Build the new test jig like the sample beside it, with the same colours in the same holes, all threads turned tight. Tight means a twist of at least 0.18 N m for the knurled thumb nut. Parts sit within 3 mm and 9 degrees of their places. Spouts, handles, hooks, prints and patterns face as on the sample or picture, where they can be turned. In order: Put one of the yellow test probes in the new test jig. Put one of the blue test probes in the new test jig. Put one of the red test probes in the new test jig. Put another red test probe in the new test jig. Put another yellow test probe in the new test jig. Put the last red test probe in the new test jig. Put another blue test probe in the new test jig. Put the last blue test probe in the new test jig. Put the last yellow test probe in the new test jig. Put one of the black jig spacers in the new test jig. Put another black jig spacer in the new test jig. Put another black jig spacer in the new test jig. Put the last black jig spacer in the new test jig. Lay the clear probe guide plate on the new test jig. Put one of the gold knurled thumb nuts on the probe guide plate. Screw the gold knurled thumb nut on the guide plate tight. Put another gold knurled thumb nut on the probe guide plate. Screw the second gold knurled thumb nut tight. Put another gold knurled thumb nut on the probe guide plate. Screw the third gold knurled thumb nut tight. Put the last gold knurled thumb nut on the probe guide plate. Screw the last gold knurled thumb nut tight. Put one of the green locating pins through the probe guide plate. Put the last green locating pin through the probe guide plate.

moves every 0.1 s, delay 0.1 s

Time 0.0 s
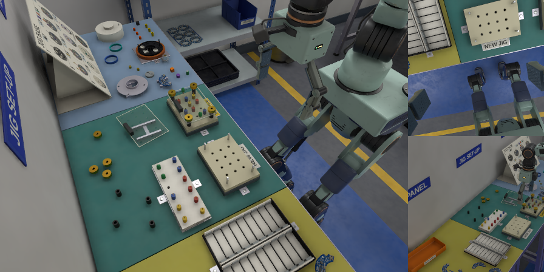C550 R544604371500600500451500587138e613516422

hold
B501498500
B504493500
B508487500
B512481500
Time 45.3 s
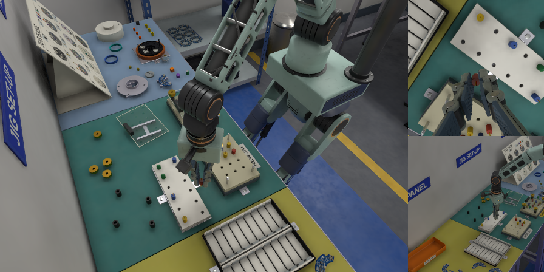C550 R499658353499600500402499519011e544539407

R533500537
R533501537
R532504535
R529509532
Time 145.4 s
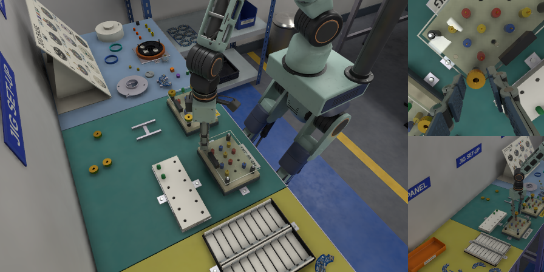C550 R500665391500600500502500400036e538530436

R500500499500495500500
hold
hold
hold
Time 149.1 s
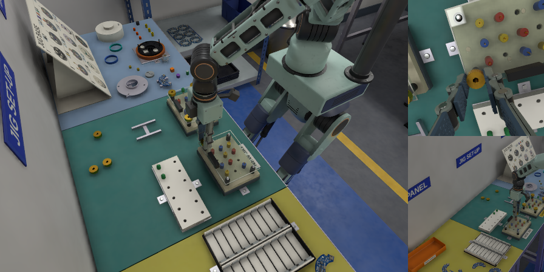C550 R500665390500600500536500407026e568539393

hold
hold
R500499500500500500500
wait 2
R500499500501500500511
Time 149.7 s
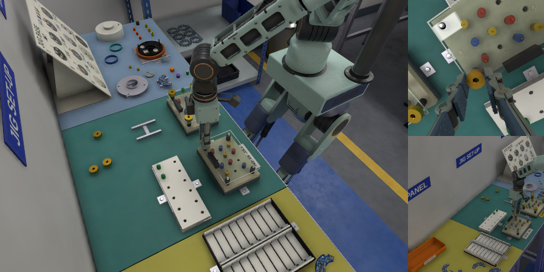C550 R500665390500600499518499402026e570541391

hold
R500500500500500500500
hold
R500500501500496500500
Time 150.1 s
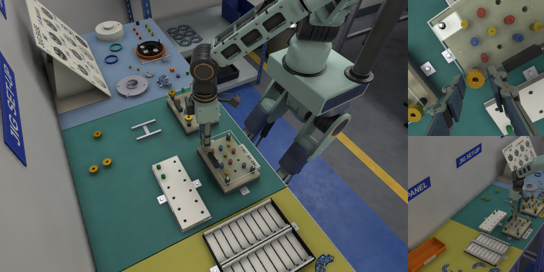C550 R500665390500600500518500402037e570542390

R501500501500478500500
R501500500500458500500
R500500500500449500500
R500500500500447500500
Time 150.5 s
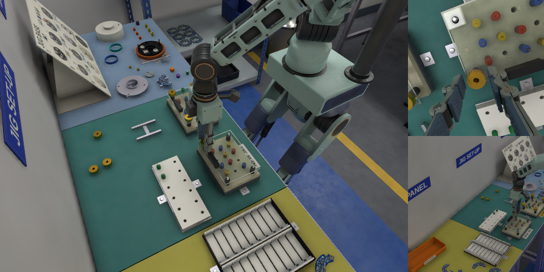C550 R500665390500600500548500412037e568539394

R500500500500448500500
R500499500500447499500
R500499500500447499500e490493514
R500500500499447500500
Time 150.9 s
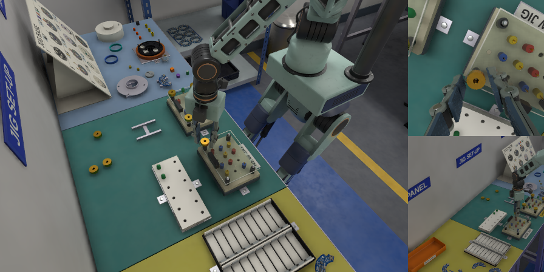C550 R500665390500600500596500472037e563534401

R501500500499448500500
R500500501500447500500
R500500500500447500500
R500500500500447500500
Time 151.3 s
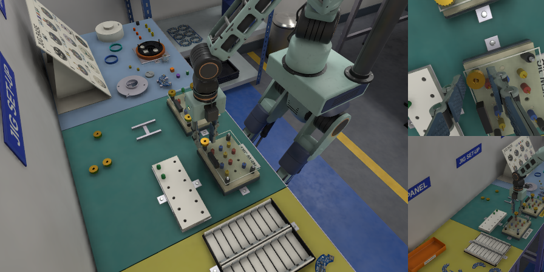C550 R500665390500600500587500549037e559532407

R500500500500448499500
R500500500500448499500
R499500500500447500500
R500500500499448500500
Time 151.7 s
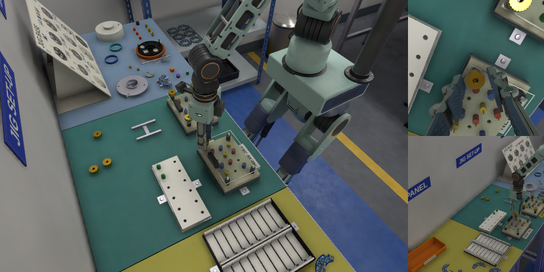C550 R500665390500600500526500597037e555530413

R500500500499448500500
R500500500500447500500
R500500500500447500500
R500500500500448500500
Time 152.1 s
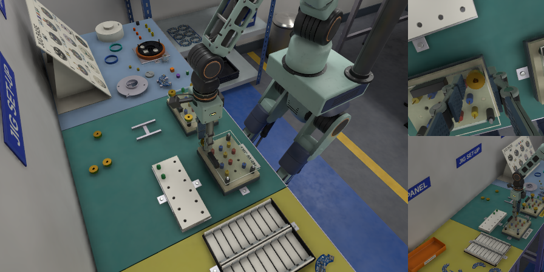C550 R500665390500600500450500587037e551529419

R500500500500448500500e494500509
R500500500500447500500
R500499500500447500500
R500499500500448500500
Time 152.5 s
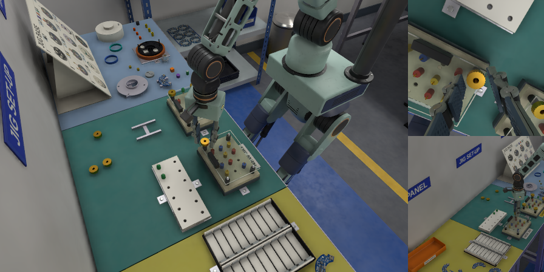C550 R500665390500600500403500526037e547529424

R500500500500448500500
R500501500500448500500
R500500500500447500500
R500500500500447500500
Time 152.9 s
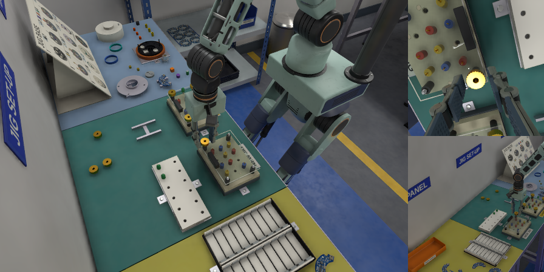C550 R500665390500600500414500450037e544529429

R500500501500447500500
R500500501499447499500
R500500500499448499500
R500500500500451500463e493502509
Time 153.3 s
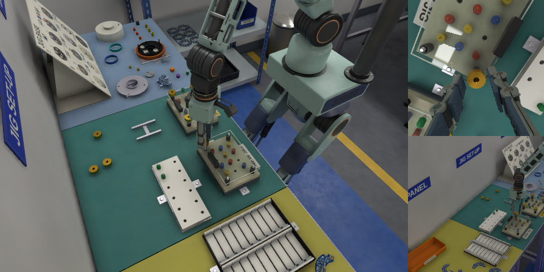C550 R500665391500600500475500403037e539530435

R500500500500469501500
hold
R500500500500499500500
hold
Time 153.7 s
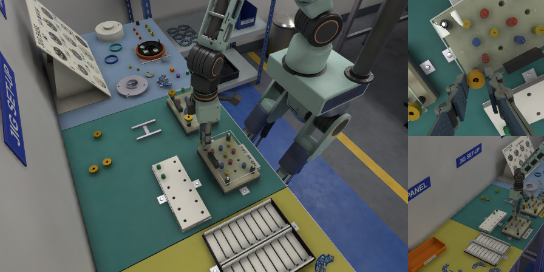C550 R500665391500600500522500402026e537530437

hold
hold
hold
R500500501500523500500
R500500501500546500500
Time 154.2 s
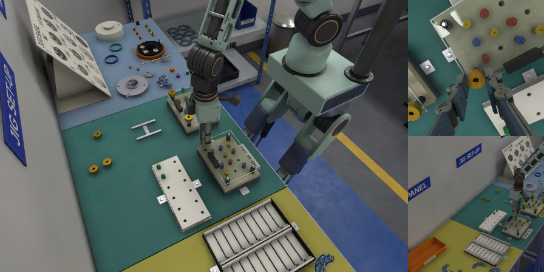C550 R500665391500600500522500402026e537530437

R500500501500554499500
R500500501500555499500
R500500500500555500500
R500500500501555500500
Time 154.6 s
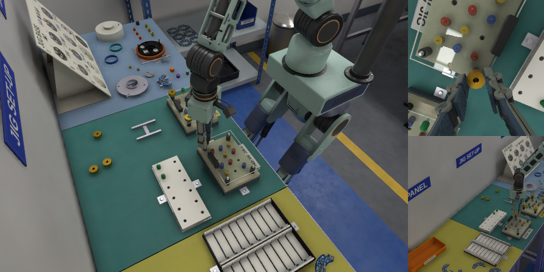C550 R500665391500600500451500413026e541529433

R500500500501555500500
R500500500501555500500
R500500500501555499500
R500500500501555499500
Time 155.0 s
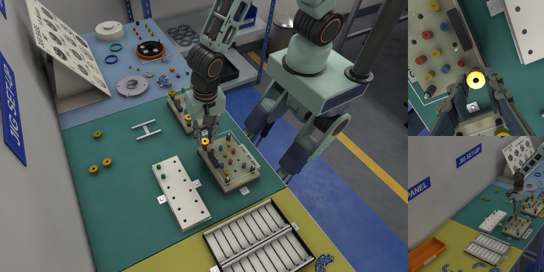C550 R500665390500600500403499477026e545528427

R500500500501555499500
R500500500500555499500
R500500500500555499500
R500500500500555499500
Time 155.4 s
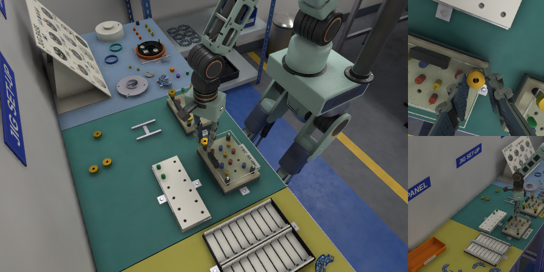C550 R500665390499600500417500556026e549529422

R500500500500555500500
R500500500500555500500
R500500500500555500500e511503485
R500500500500554500500
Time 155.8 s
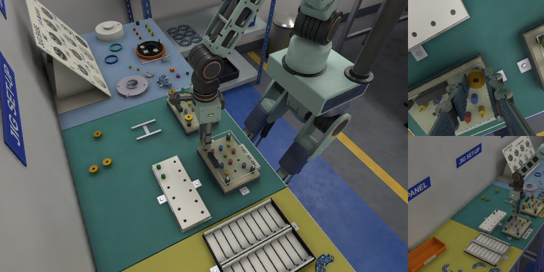C550 R500665390500600500485500599026e553529417

R500500500500555500500
R500500500500555500500
R500500500500555500500
R500500500500555500500
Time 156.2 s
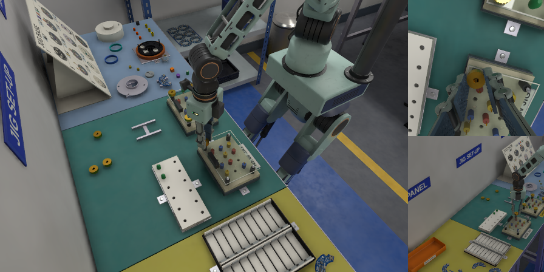C550 R500665390500600500562500579026e557531410

R500500500500554500500
R500500500501555500500
R500500500501555500500
R500500500501555500500
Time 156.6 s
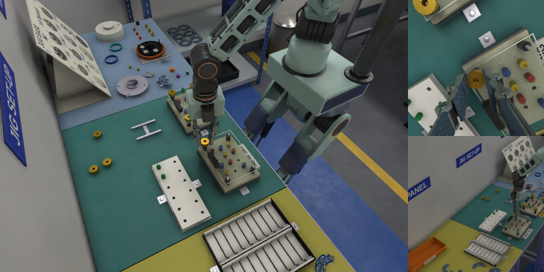C550 R500665390500600499600500509026e561533404

R500500500501554500500
R500500500501554500500e513512479
R500500500501555500500
R500499500501551500500
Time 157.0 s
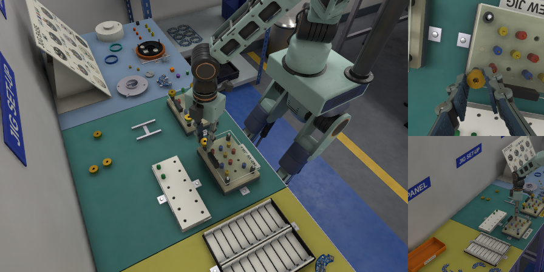C550 R500665390500600500574500433026e566537397

R500499500501531500500
R500499500501511500500
hold
hold
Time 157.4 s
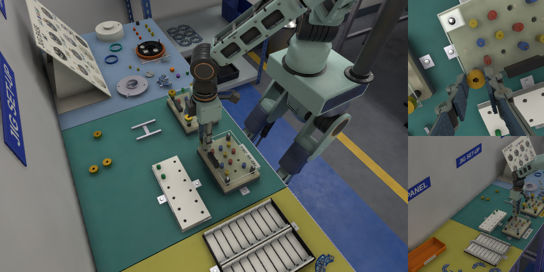C550 R500665390500600500534500406026e569540392

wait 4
R500498500
hold
hold
R500498500500500500511
hold
hold
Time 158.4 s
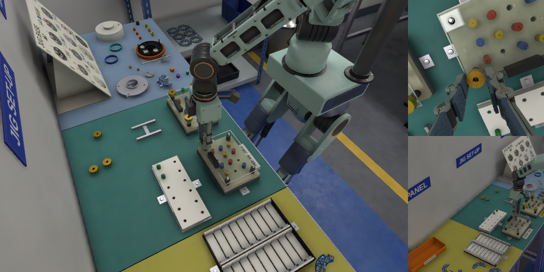C550 R500664390500600499534499406033e569540392

R501501500501500500500
R501501501501489500500
R500500501500468500500
R500500500500453500500
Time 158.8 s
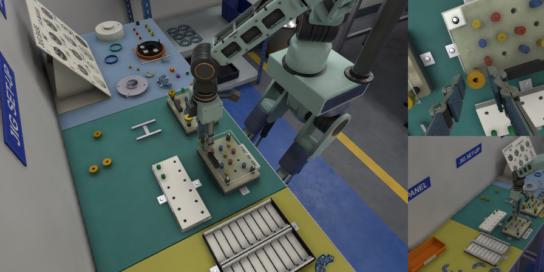C550 R501664390500600500546500411037e569540393

R500500500500448500500
R500500500500448500500
R500499500500448500500
R500499500500448500500
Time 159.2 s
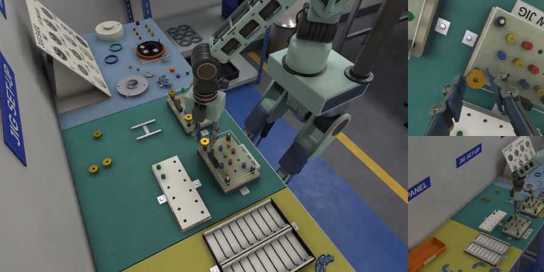C550 R500664390500600500595500468037e565535400

R500500500499448499500
R500500500499448499500
R499500500500448500500
R501500500500448500500
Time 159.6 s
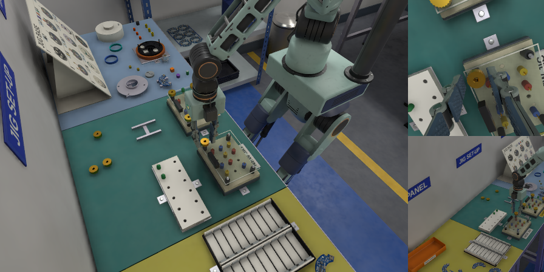C550 R500664390500600500590500544037e560532407

R500500500500448500500e492496511
R500500500500448500500
R500500500500448500500
R500500500500448499500
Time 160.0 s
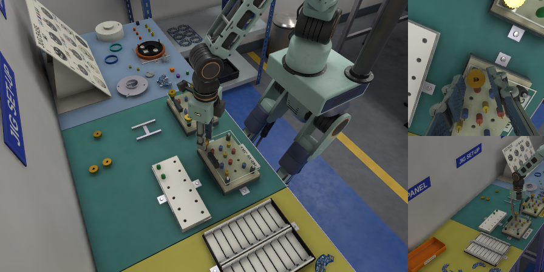C550 R501665390500600500533500594037e556530412

R500500500500448499500
R500500500499448500500
R500500500499447500500
R500500501500448500500
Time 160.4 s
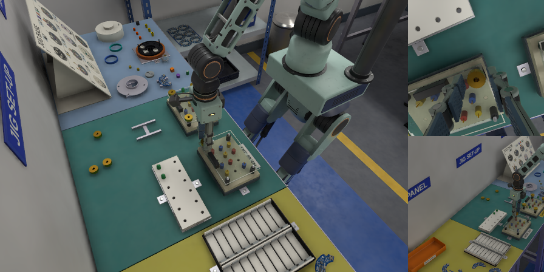C550 R500665390500600500456500590037e552529418

R500500500500449500500
R500500500500448500500
R500500500500448500500
R500500500500448500500e494500510
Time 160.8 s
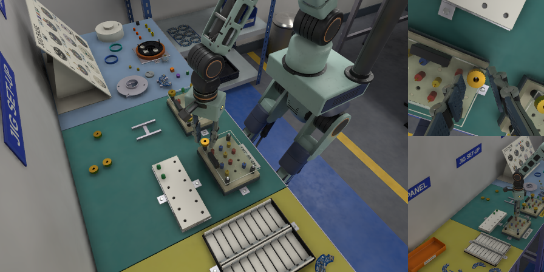C550 R500665390500600500406500533037e548528423

R500500500500449500500
R500500500500448500500
R499500500500448500500
R500500500499448500500
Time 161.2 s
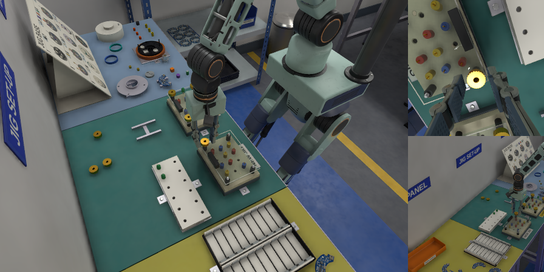C550 R500665390500600500410500457037e545529428

R500500500499448500500
R500500501500448500500
R500500500500449500500
R500500500500460500463
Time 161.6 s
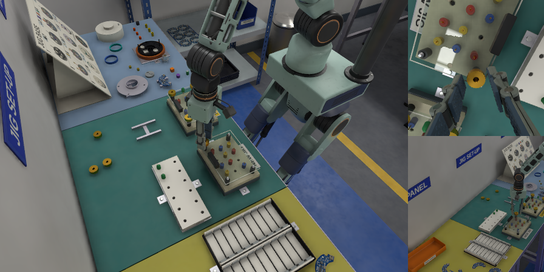C550 R500665391500600500466500406037e541529433

R500500500500480500500
hold
hold
hold
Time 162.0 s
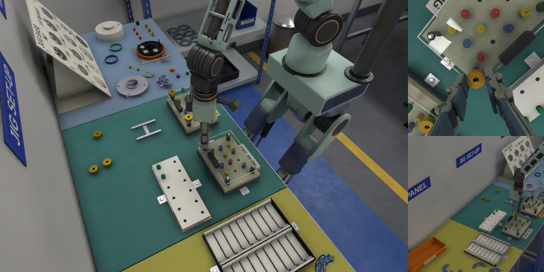C550 R500665391500600500493500400026e539530436

hold
R500500500500500500500
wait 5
R500501500
hold
hold
R500501500500521500500
R500501500500542500500
